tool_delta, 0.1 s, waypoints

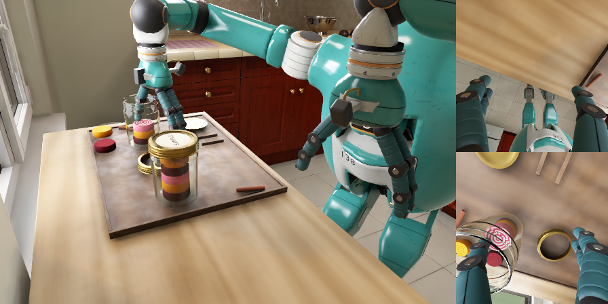R -159 283 711, -1 100 0, 76 1 -65, 126, tips 0 -77 145, 12 74 147, -12 74 146. L 171 233 387, 0 100 0, -71 0 71, 126, tips 0 75 145, 12 -74 147, -12 -74 147. Base. Camera 363, 1 45 89, 100 -2 0

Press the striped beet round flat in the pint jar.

R500504501500500501500t500503501i500500500m500500500 L500500500 B500500500
